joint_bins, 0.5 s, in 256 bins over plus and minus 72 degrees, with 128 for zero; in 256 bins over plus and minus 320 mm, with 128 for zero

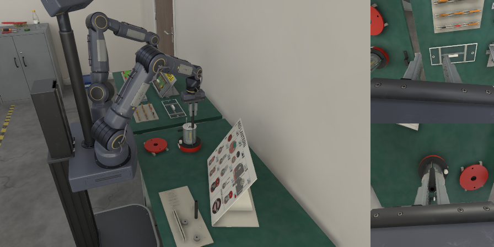R joints -31 43 -5 84 -16 64 -55, 487 -11 243, 0 -1 -100, -100 -2 0, 12. L joints -22 7 -42 102 -15 66 -26, 381 372 308, 0 0 -100, 20 98 0, 40. Torso joints 584. Base. Camera 59 -1211 983, 26 81 -53, 95 -31 -1

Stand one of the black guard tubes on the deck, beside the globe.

130 133 128 132 127 119 129 19 128 128 128 128 128 128 128 93 128 128 128 128
